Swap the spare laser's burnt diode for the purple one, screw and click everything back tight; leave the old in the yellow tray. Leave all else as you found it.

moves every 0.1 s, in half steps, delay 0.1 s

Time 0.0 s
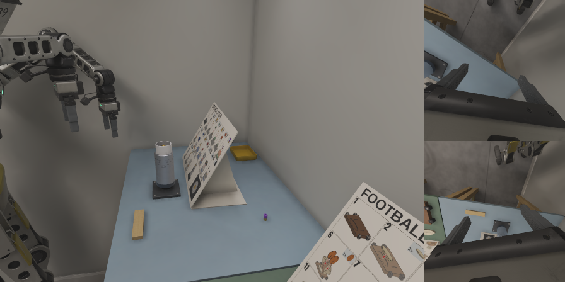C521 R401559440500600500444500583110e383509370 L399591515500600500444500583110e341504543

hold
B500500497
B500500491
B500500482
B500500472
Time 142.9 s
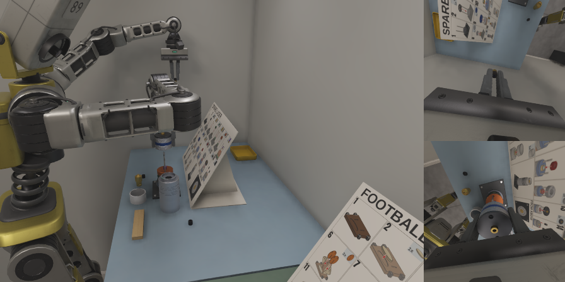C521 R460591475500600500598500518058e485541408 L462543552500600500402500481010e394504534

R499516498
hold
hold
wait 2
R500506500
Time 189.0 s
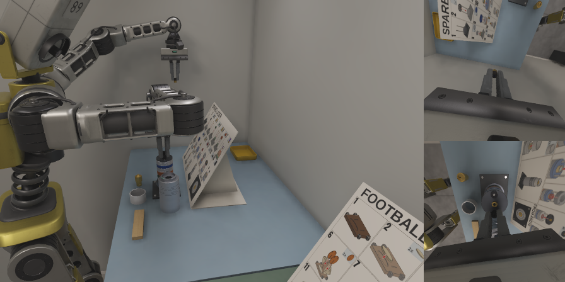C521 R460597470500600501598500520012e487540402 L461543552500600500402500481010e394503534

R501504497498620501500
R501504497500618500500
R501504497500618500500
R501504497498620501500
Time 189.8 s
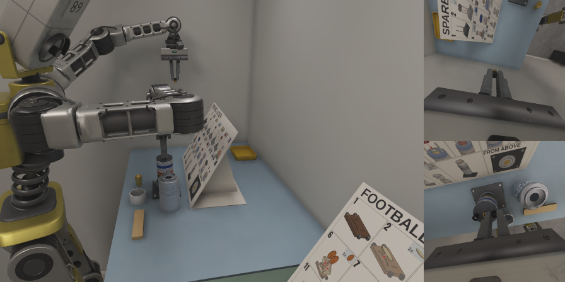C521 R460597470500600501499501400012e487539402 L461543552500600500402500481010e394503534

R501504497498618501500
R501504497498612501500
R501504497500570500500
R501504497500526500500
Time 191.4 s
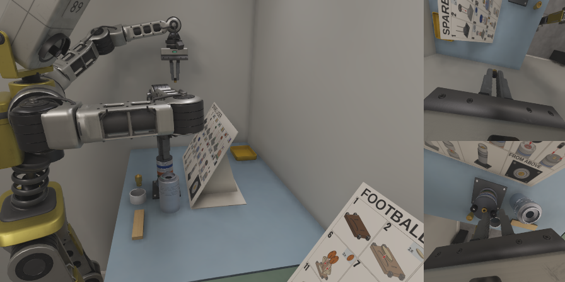C521 R461597469500600500580500440022e487540402 L462543552500600500402500481010e394503534

R500500500500382500500
R500500500500384500500
R500500500500384500500
R500500500500382500500
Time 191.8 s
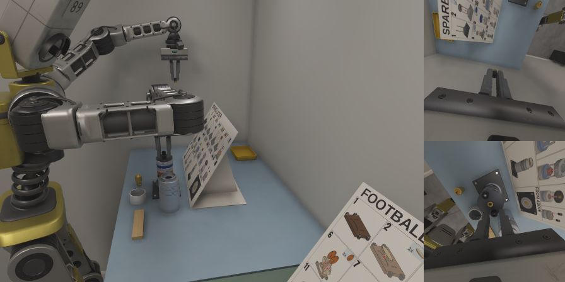C521 R460597469500600500599500513022e487540402 L462543552500600500402500481010e394503534

R500500500500382500500
R500500500500382500500
R500500500500382500500
R502500499500382500500
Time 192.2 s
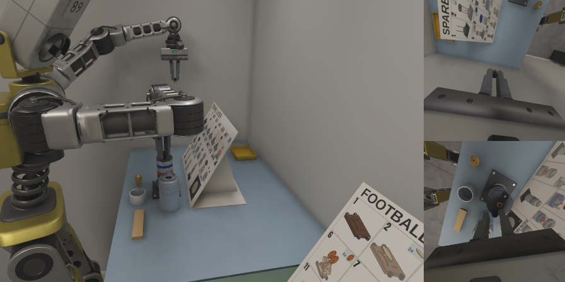C521 R460597469500600500542500591022e487541402 L462543552500600500402500481010e394503534

R502500499500382500500
R500500500500382500500
R500500500500382500500e499496503
R500500500500382500500
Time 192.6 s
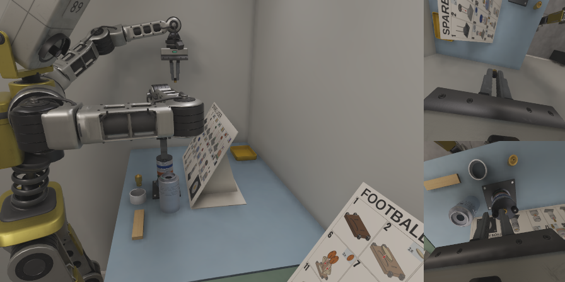C521 R461597469500600500456500590022e487541402 L462543552500600500402500481010e394503534

R500500500500384500500
R500502500500384500500
R500500500500382500500
R500500500499390498500
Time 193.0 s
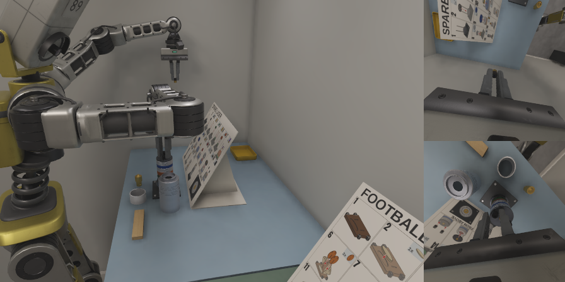C521 R461597469500600500403500524022e487542402 L462543552500600500402500481010e393503534

R500500500499432498500
R500500500500484500478
R500500500500546500500
R500500500500594500500
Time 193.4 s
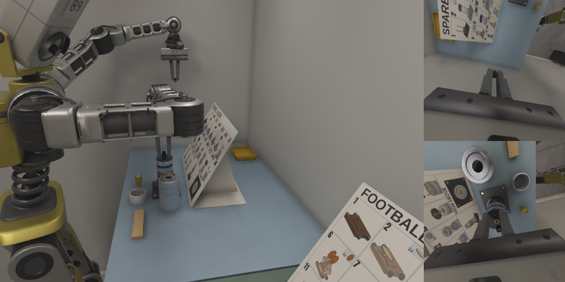C521 R460597469500600500401500489013e487542402 L462543552500600500402500481010e393503534

R500500500500614500500
R501500502500616500500e498494501
R503500501500618500500
R503500501500618500500
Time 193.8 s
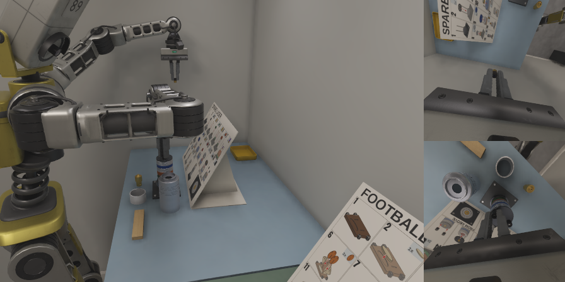C521 R460597469500600500425500566012e487541402 L461543552500600500402500481010e394503534

R503500501500618500500
R504500498500618500500
R504500498499618498500
R504500498499618498500
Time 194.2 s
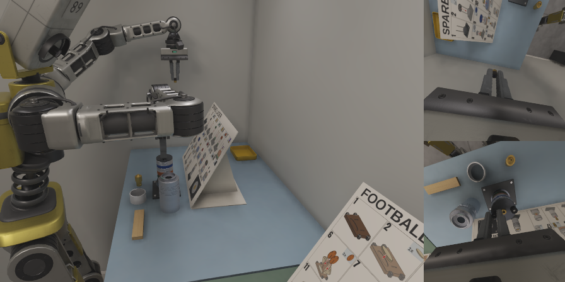C521 R460597470499600500504500600012e487542402 L461543552500600500402500481010e394503534

R504500498499618498500e501492497
R504500495499618498500
R504500495499618498500
R503500494500618500500
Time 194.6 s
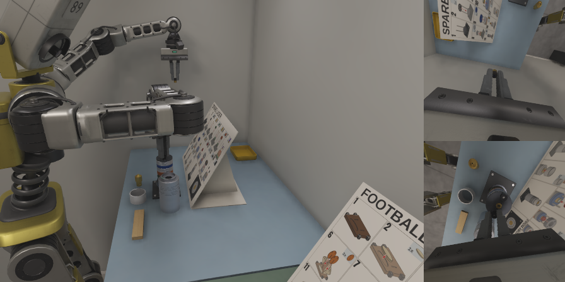C521 R460597470500600501580500560012e487541402 L461543552500600500402500481010e394503534

R502500495498618501500
R502500495498618501500
R502500495497618499500
R501500493498618501500e501492497
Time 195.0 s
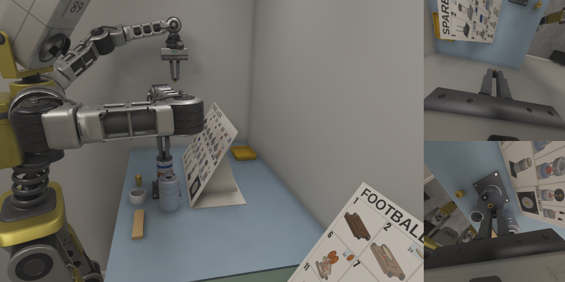C521 R461597470500600501599500486012e487541402 L462543552500600500402500481010e394503534

R499500494498618501500
R499500494498618501500
R497500495498618501500
R497500495498618501500
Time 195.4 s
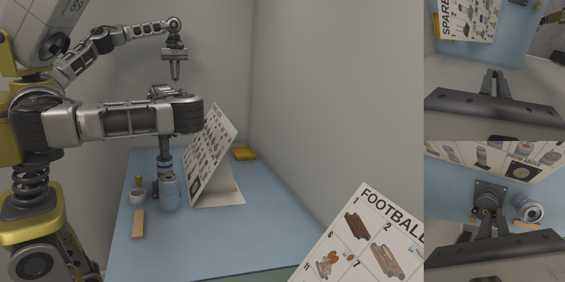C521 R461597470501600501542501409012e487540402 L462543552500600500402500481010e393503534

R498500496498618501500
R498500496499616503500e498490501
R496500497499616503500
R497500499499610503500
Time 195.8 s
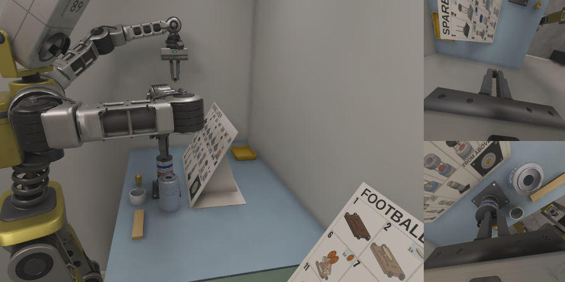C521 R461597470501600501467501406012e487539402 L462543552500600500402500481010e394504534

R497500499498570501500
hold
hold
hold
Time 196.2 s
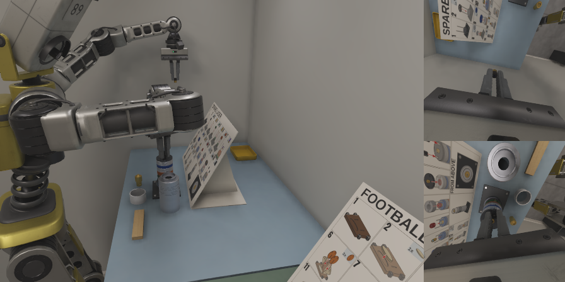C521 R461597470500600500423500436012e487538402 L462543552500600500402500481010e394504533

R497500499500450500510
R497500499500402500500
R500500500500384500500
R503500501500382500500
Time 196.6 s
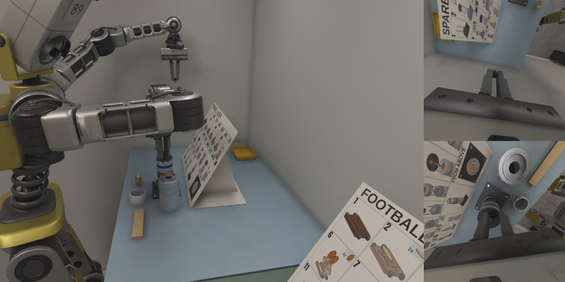C521 R460597469500600500461500408022e487539402 L462543552500600500402500481010e394504533

R503500501500382500500
R500500500500382500500
R500500500500382500500
R500500500500382500500
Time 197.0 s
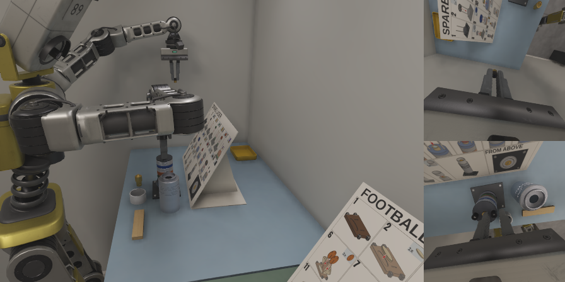C521 R460597470500600500537500407022e487540402 L462543552500600500402500481010e394504533

R500500500500382500500
R500500500500382500500
R500500500500384500500
R500500500500384500500e501496497
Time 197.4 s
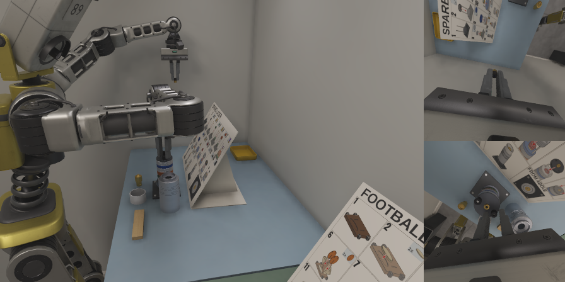C521 R460597470500600500598500481022e487541402 L462543552500600500402500481010e394504533

R500500500500382500500
R500500500500382500500
R500500500500382500500
R500500500500382500500
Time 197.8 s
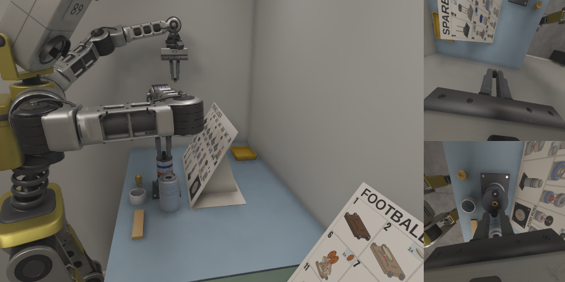C521 R461597470500600500577500563022e487541402 L462543552500600500402500481010e394504533

R500500500500382500500
R500500500500382500500
R500500500500382500500
R500500500500382500500
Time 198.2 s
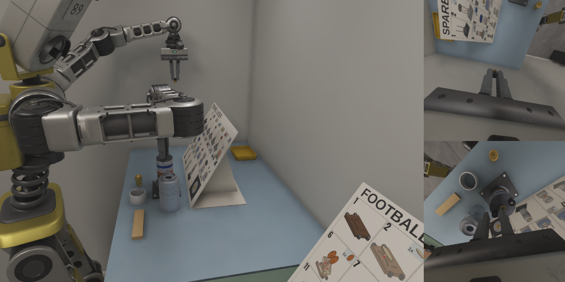C521 R460597470500600500499500600022e487542402 L462543552500600500402500481010e394504534

R500500500500382500500
R502500499500384500500
R502500499500384500500e501494497
R500500500500382500500
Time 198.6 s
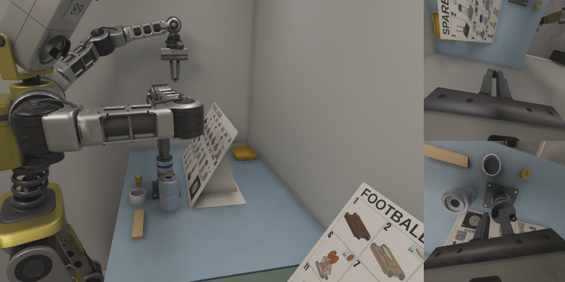C521 R461597469500600500430500571022e487543402 L462543552500600500402500481010e394504534

R498500501500382500500
R500502500500390500500
R500500500500432500500
R500500500500484500478
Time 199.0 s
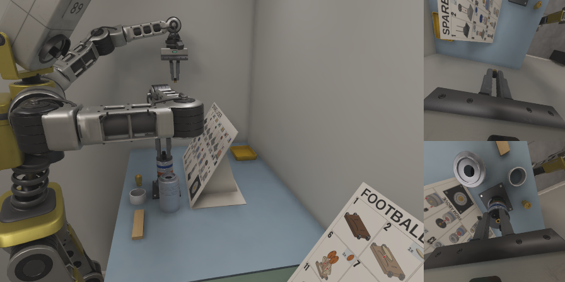C521 R460597469500600500400500493022e487542402 L462543552500600500402500481010e394504534

R500500500500544500500
R500500500500594500500
R500500500500614500500
R500500500500618500500
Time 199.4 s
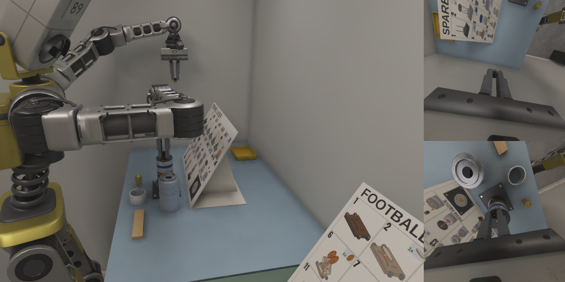C521 R460597469500600500404500528013e487543402 L461543552500600500402500481010e394504534

R503500501500618500500
R503500501500618500500e500492500 Le499500498
R502500499500618500500
R504500498499618498500
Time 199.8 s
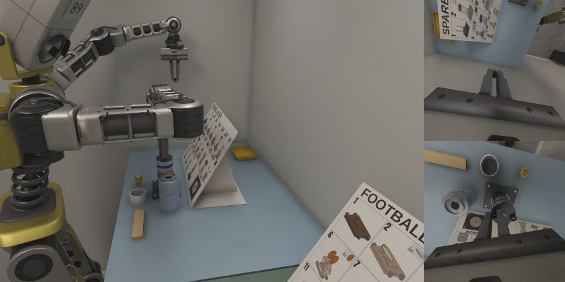C521 R460597470500600500461500592013e487542402 L461543552500600500402500481010e394504534

R504500498500618500500
R504500498500618500500
R504500498499618498500
R503500496497618499500
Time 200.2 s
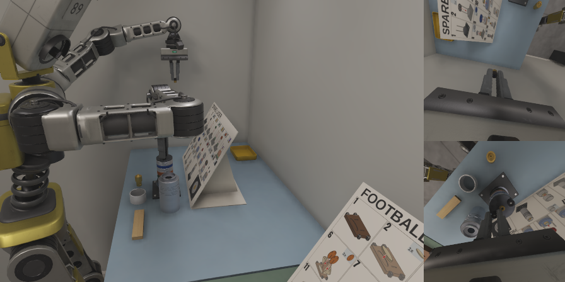C521 R460597470500600501547499588013e487542402 L461543552500600500402500481010e394504534

R503500496498618501500e501494497
R502500495498618501500
R502500495497618499500
R502500495497618499500
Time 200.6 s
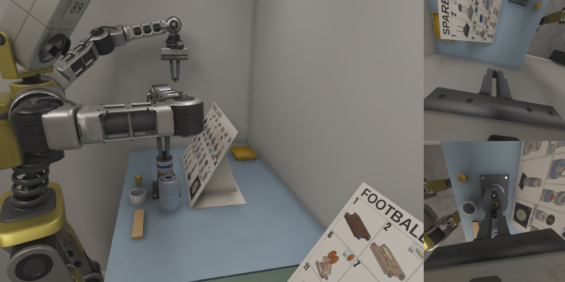C521 R460597470500600501598500519013e487541402 L462543552500600500402500481010e394503534

R500500496498618501500
R500500496498618501500e501494497
R500500496498618501500 Le504506498
R500500496498618501500e498490501
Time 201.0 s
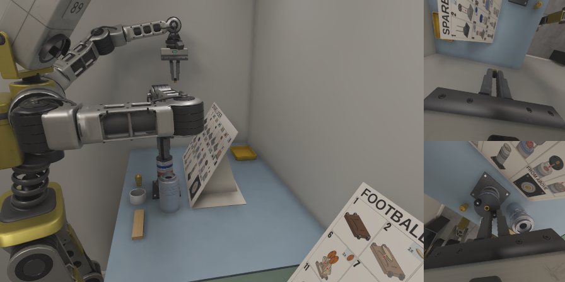C521 R461597470500600501584501445012e487541402 L462543552500600500402500481010e394503534

R500500496498618501500
R500500496498618501500
R500500496498618501500
R499500498498618501500
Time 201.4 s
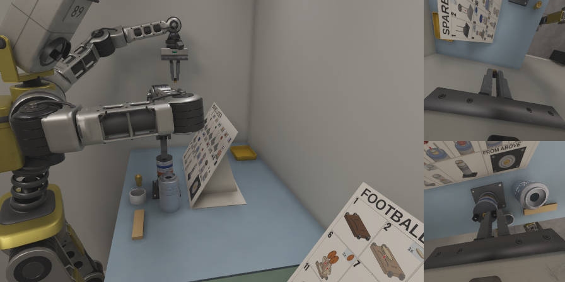C521 R461597470500600501510501401012e487540402 L462543552500600500402500481010e394505533

R499500498498618501500
R499500498498610501500
R499500498500568500500
R499500498500524500500
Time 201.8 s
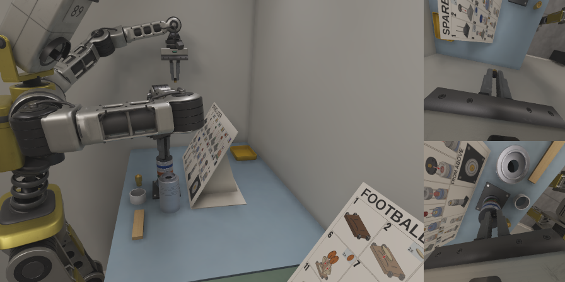C521 R461597470500600501426500432012e487539402 L462543552500600500402500481010e394505533

hold
hold
R499500498500450500510
R499500498499400498500
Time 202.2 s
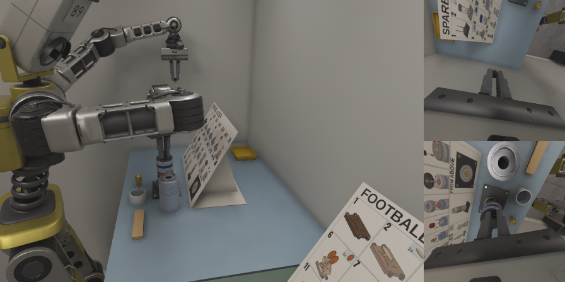C521 R461597470500600501426500432013e487539402 L462543552500600500402500481010e394505533

R500500500499382498500
R500500500500382500500
R500500500500384500500
R500500500500384500500
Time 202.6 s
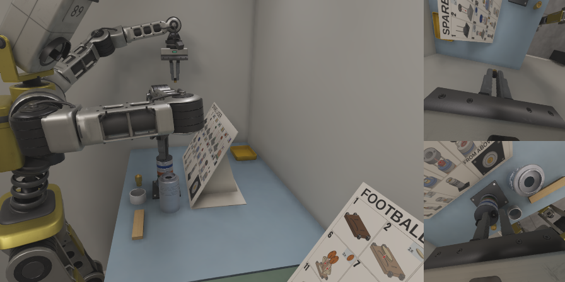C521 R460597469500600500504500400022e487540402 L462543552500600500402500481010e394505533

R500500500500382500500
R500500500500382500500e499496503
R500500500500382500500
R501500502500382500500
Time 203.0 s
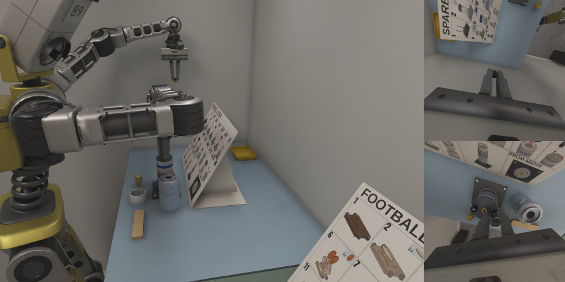C521 R460597469500600500580500440022e487540402 L462543552500600500402500481010e394504533

R502500499500382500500
R500500500500382500500
R500500500500382500500
R500500500500382500500
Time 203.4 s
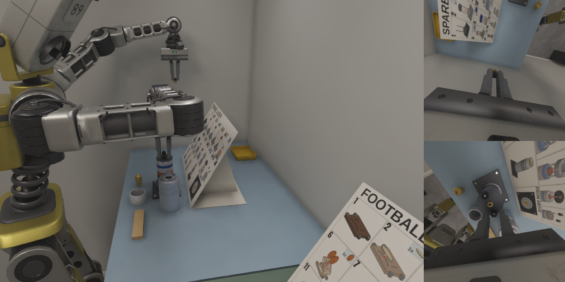C521 R461597469500600500599500513022e487541402 L462543552500600500402500481010e394504533

R500500500500382500500
R500500500500382500500
R500500500500384500500
R500500500500384500500
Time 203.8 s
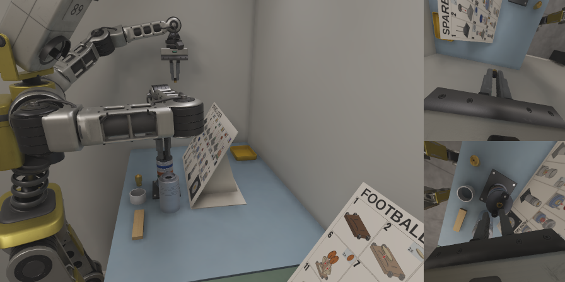C521 R461597470500600500552500585022e487542402 L462543552500600500402500481010e394504533

R500500500500382500500e501496497
R500500500500382500500
R500500500500382500500
R500500500500382500500
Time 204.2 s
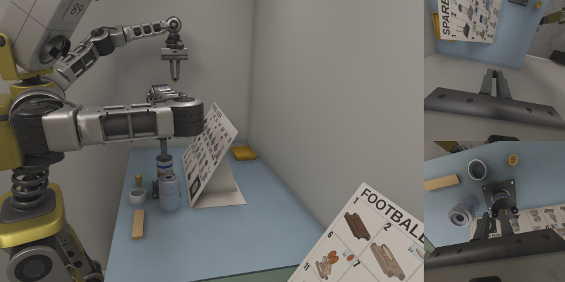C521 R460597470500600500457500590022e487542402 L462543552500600500402500481010e394504533

R500500500500382500500
R500500500500382500500
R500500500500382500500
R500500500500392500500
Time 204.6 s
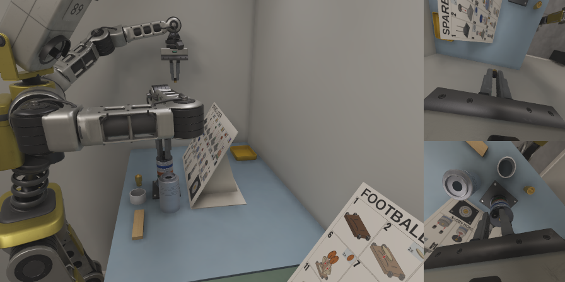C521 R460597470500600500403500523022e487543402 L462543552500600500402500481010e394504533

R500500500500432500500
R500500500500484500478
R500500500500546500500
R500500500500594500500
